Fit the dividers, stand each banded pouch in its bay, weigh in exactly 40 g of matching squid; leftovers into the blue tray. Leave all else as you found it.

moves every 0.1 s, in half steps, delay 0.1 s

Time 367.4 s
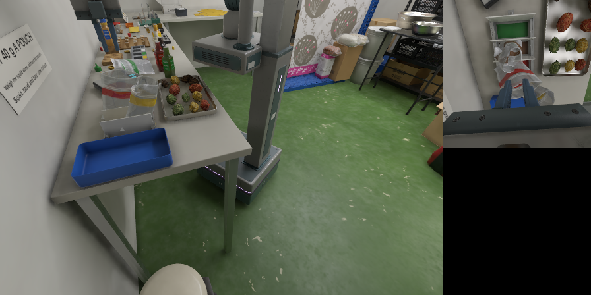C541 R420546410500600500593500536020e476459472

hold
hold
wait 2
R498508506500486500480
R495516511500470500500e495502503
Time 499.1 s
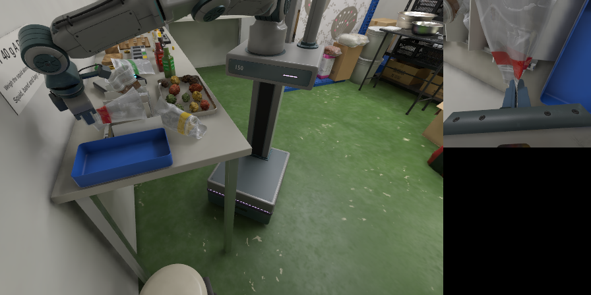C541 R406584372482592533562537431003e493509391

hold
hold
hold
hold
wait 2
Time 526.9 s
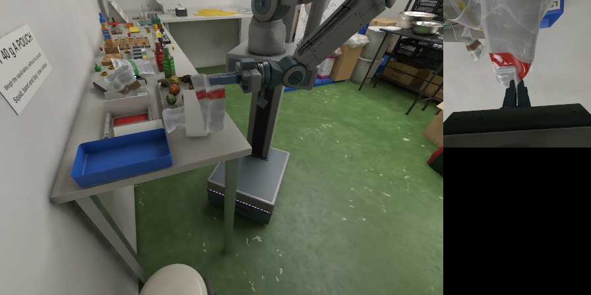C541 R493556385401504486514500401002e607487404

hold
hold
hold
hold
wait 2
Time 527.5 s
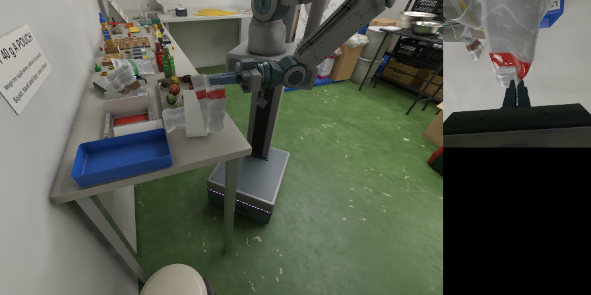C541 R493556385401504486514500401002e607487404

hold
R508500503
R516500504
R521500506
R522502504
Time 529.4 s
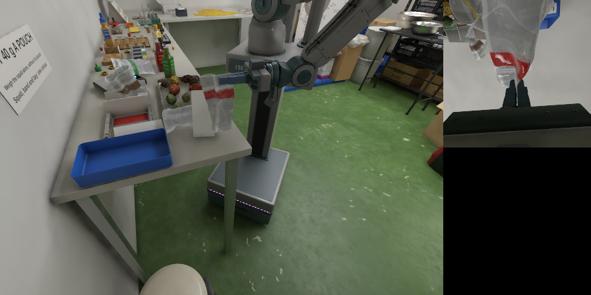C541 R500557387401504486514500401002e610485407

hold
hold
hold
hold
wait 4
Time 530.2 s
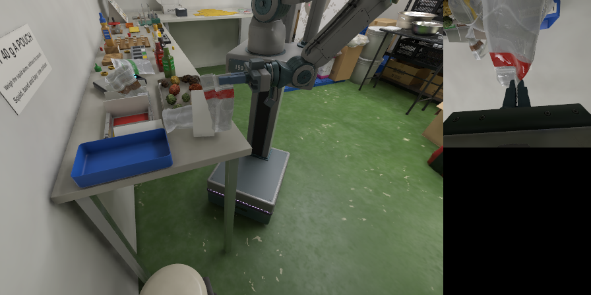C541 R500557387401504486514500401002e610485407

hold
hold
hold
hold
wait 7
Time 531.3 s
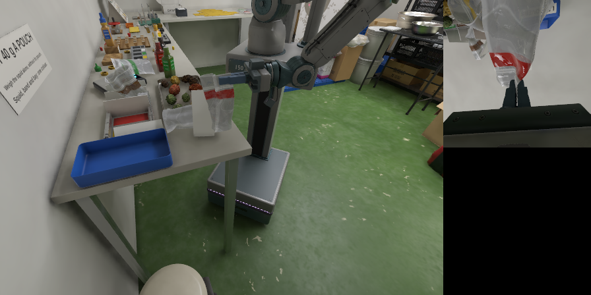C541 R500557387401504486514500401002e610485407

hold
hold
hold
hold
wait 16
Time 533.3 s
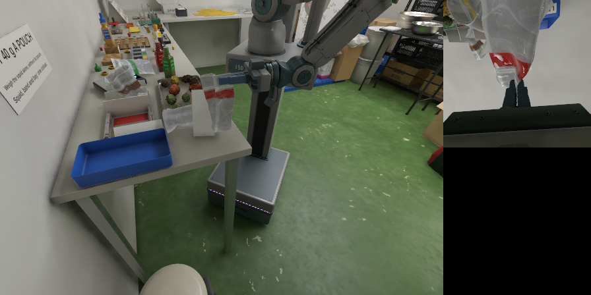C541 R500557387401504486514500401002e610485407

hold
hold
hold
hold
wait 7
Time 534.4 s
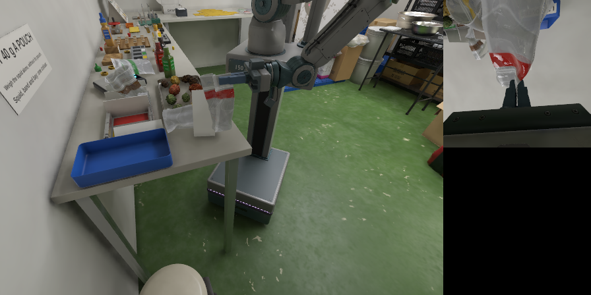C541 R500557387401504486514500401002e610485407

hold
hold
hold
hold
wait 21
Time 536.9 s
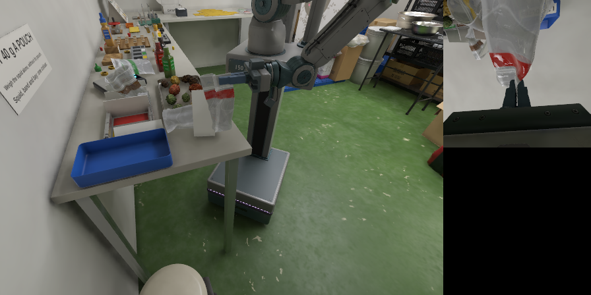C541 R500557387401504486514500401002e610485407

hold
hold
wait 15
R494476498
R491452497
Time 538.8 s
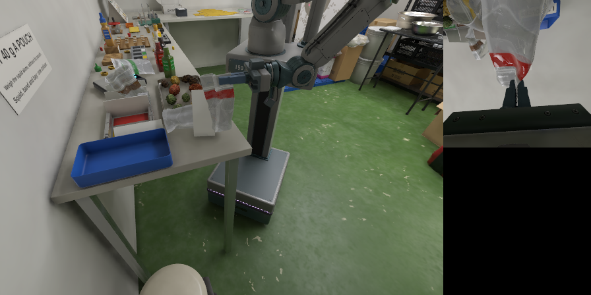C541 R500557387401504486514500401002e610485407

R488438498
R488438498e488448527
R486438493499498502500e488452527
R480440491500498500500
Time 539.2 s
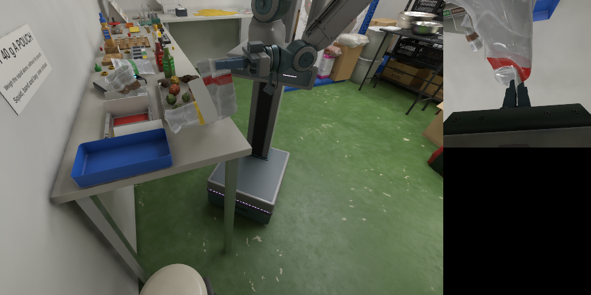C541 R497545386401504486514500401002e607474412

R464454489506496489500
R449468483510494478500
R436484478515492471500
R429492474516490468500
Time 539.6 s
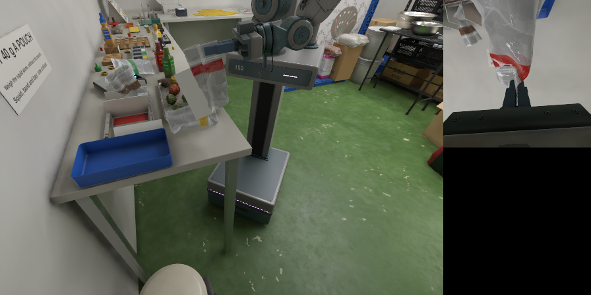C541 R489536383403515483517503402002e598461416

R426496475517490466500
R426496475518490464500
R427496477518488464500
R430496476517488466500
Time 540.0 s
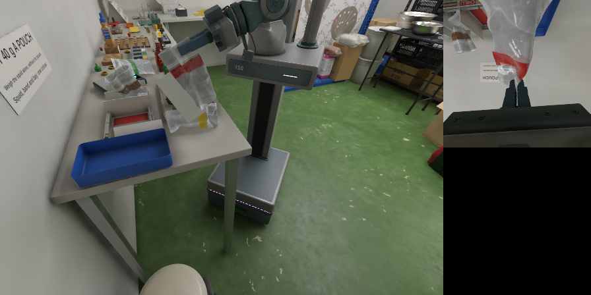C541 R475536378411541481525510404002e579448418

R443498481513490471500
R456498486511494476500
R462500486509494482500e474502484
R463500484509492482500e419470517
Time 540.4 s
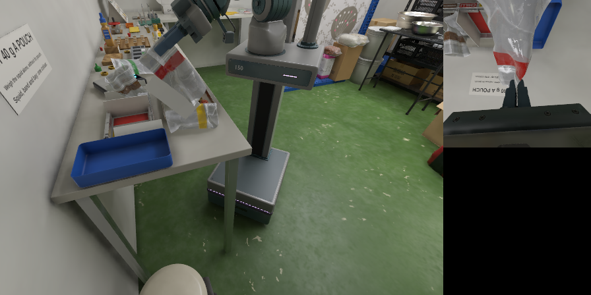C541 R463536375422559481533513406002e569444417

R455502488509494480500e373448545
R450500492510494478500e368456551
R452502491512494479500e380474543
R450506490515496478500e391490530
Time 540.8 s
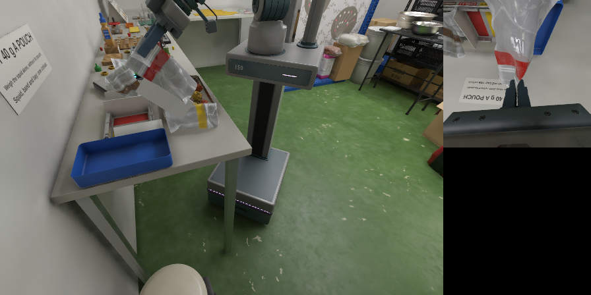C541 R455537372432571482539514409002e549438422

R447510493517498476500e398504516
R443518494518498475500
R440524495520500473500
R439528499523502472500e393536495
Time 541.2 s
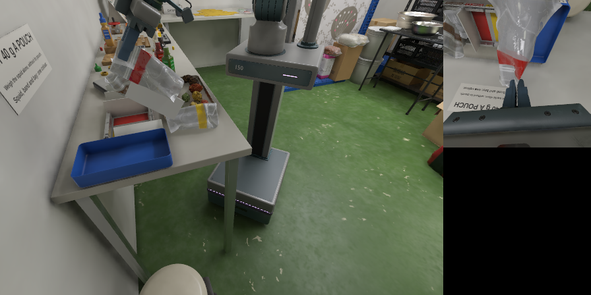C541 R444539370445583490542517411002e528438426

R437532502523502472500e389544495
R437532504520502473500e391554496
R437532502520502473500e394564493
R439530499522502474500e397576490
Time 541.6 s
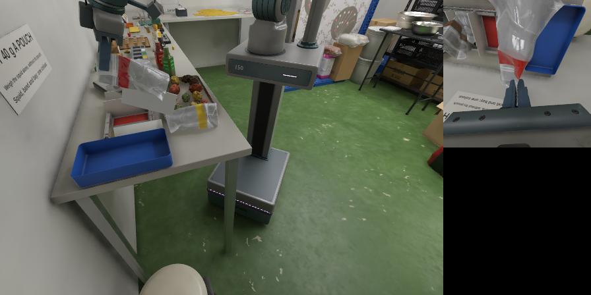C541 R432546369463593505545523414002e506447425

R438530501522502476500e400586487
R440530501522502476500e406598484
R440528501522502476500e410616478
R444526501522502476500e423628472
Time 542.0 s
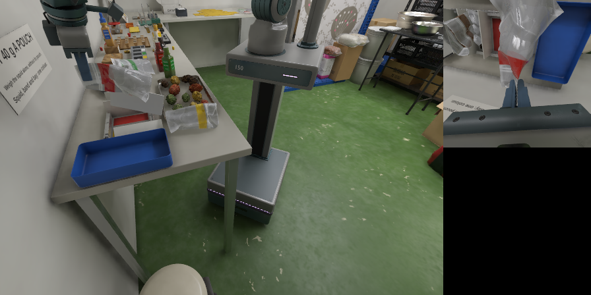C541 R420551369480596520549527417002e486464422

R448524502518502479500e439636463
R462518505514502484500e464616463
R482510504507502492500
R496500499
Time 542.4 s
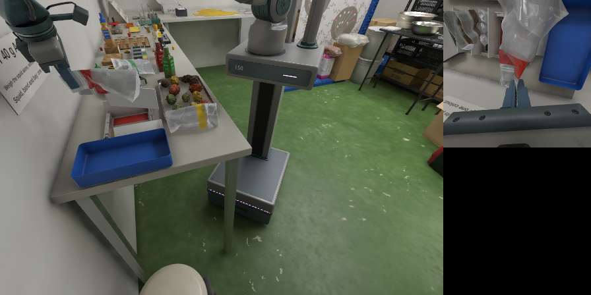C541 R410556369494595531552530420002e474489416

hold
hold
hold
hold
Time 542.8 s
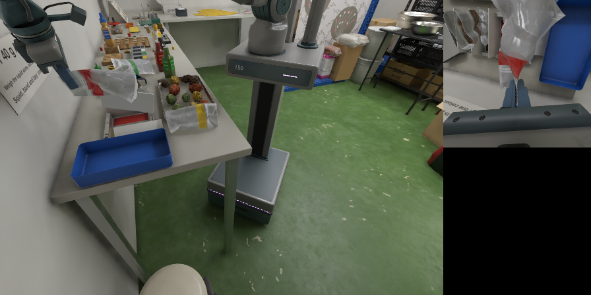C541 R410556369494595531552530420002e473492415

hold
hold
hold
hold
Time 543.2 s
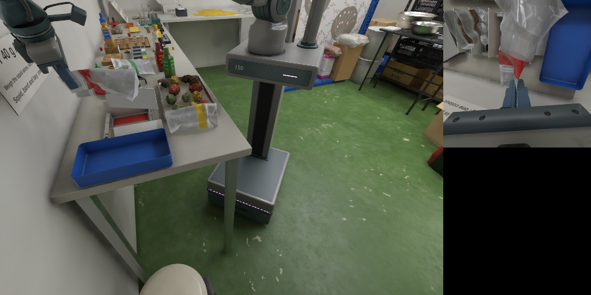C541 R410556369494595531552530420002e473492415

hold
hold
hold
hold
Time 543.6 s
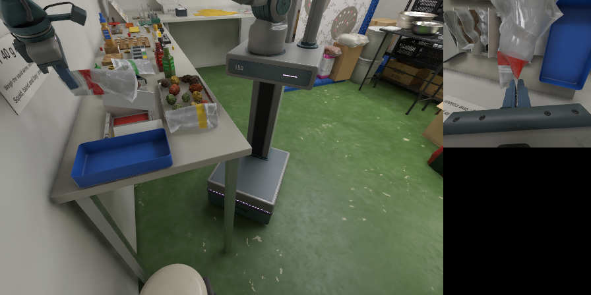C541 R410556369494595531552530420002e473492415

R499500502e490508505
Re484512513
Re479518518
R501500503e482516515
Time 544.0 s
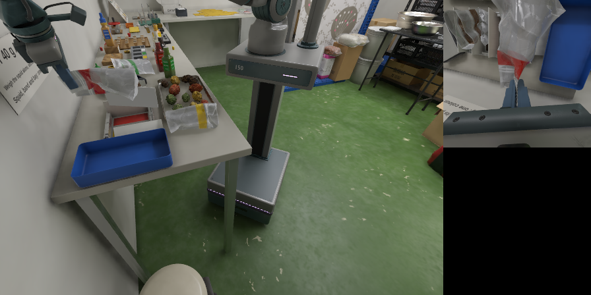C541 R410556369494595531552530420002e472493416

R501500503501502498500e486520514
R502502501e488522510
Re486526510
R499502502e487524512
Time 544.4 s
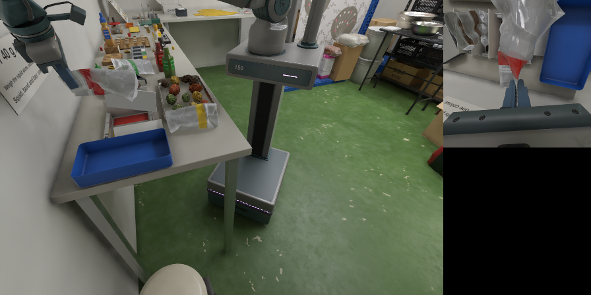C541 R410556369494595531552530420002e469497419

R499500502e487524512
R501500503e486526510
Re488528508
R502502501e490526503
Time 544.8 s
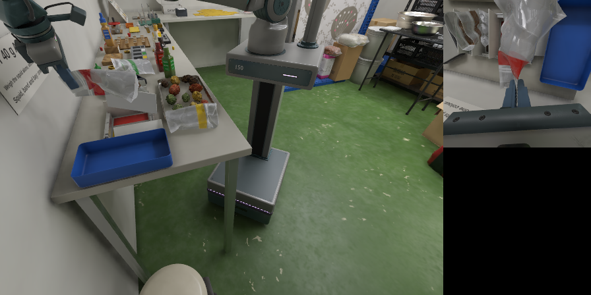C541 R410555369494595531552530420002e466502422

Re491530501
R502502501e491532501
R501502503503500499500e498532499
Re501524496
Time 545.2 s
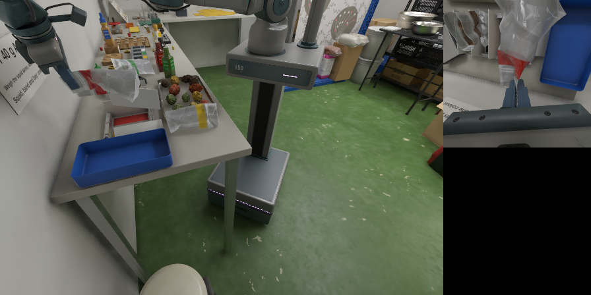C541 R410555369494595531552530420002e464508423

hold
R503502499500500500500
R501500498
hold
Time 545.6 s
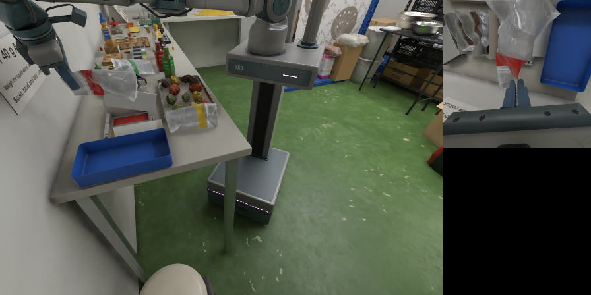C541 R410556369494595532552530420002e464511422

hold
hold
hold
hold
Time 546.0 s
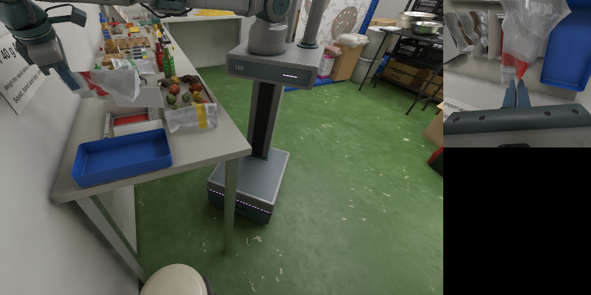C541 R410556369494595532552530420002e464511422

hold
hold
hold
hold
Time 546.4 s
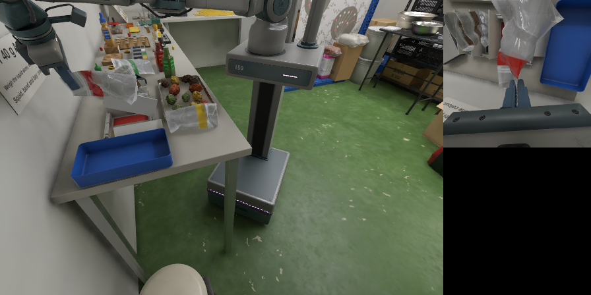C541 R410556369494595532552530420002e464511422

hold
R499500502
hold
hold
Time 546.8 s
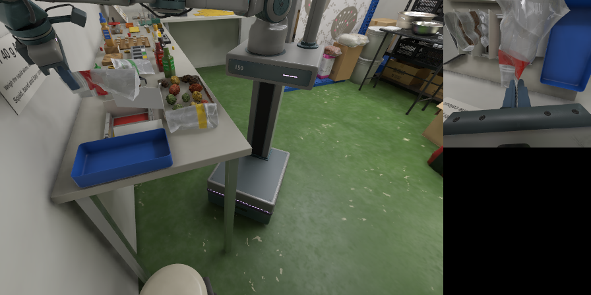C541 R410556369494595532552530420002e464511422

hold
hold
hold
hold
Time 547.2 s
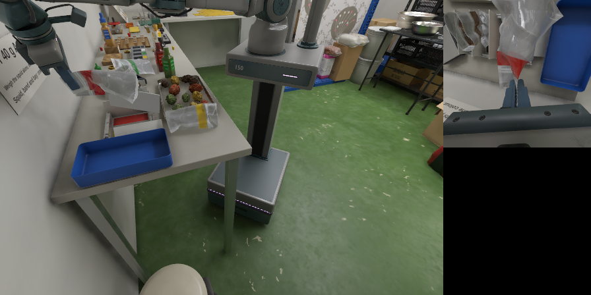C541 R410556369494595532552530420002e464511422

hold
hold
hold
hold
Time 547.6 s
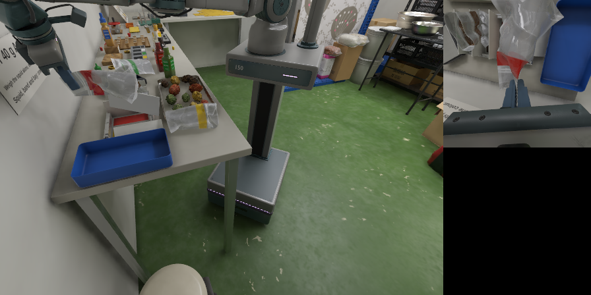C541 R410556369494595532552530420002e464511422

hold
hold
hold
hold
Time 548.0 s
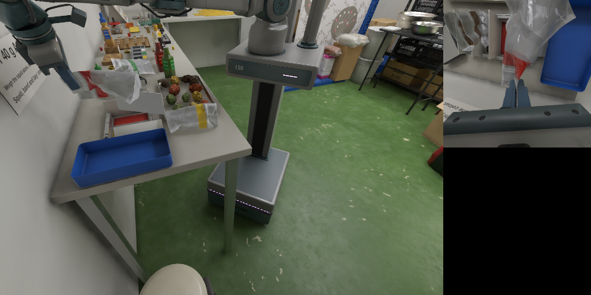C541 R410556369494595532552530420002e464511422

hold
hold
hold
hold
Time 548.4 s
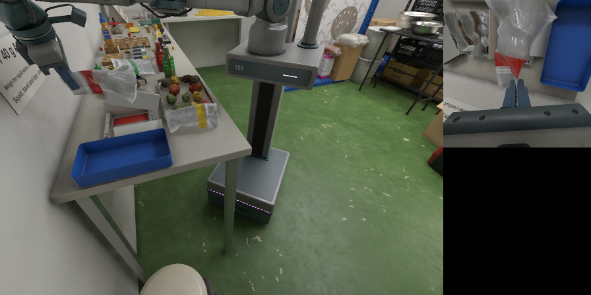C541 R410556369494595532552530420002e464511422

hold
hold
hold
hold
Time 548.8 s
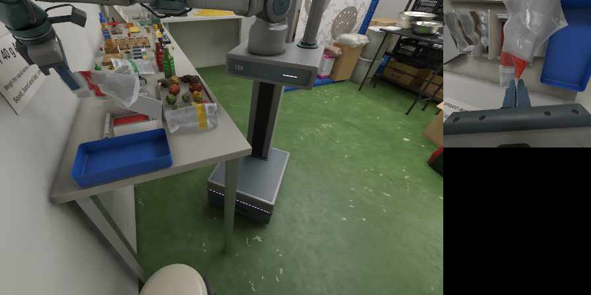C541 R410556369494595532552530420002e464511422

hold
hold
hold
hold
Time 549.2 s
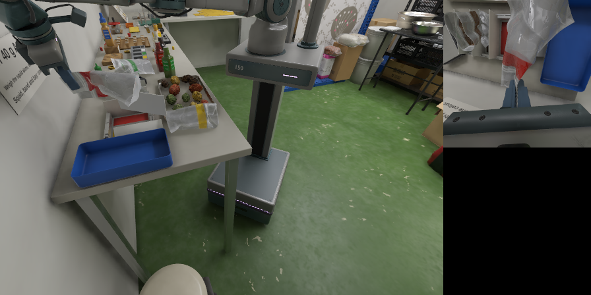C541 R410556369494595532552530420002e464511422

hold
hold
hold
hold
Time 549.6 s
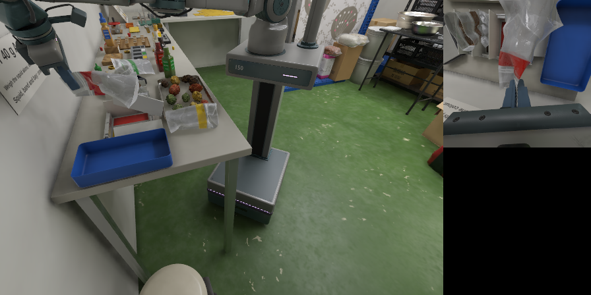C541 R410556369494595532552530420002e464511422

hold
hold
hold
hold
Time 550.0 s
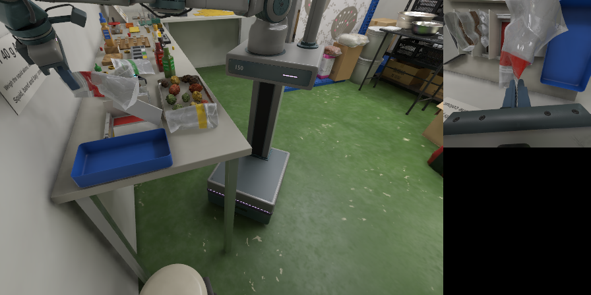C541 R410556369494595532552530420002e464511422

hold
hold
hold
hold
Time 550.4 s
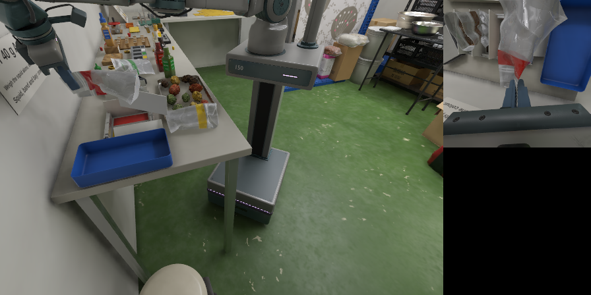C541 R410556369494595532552530420002e464511422

hold
hold
hold
hold
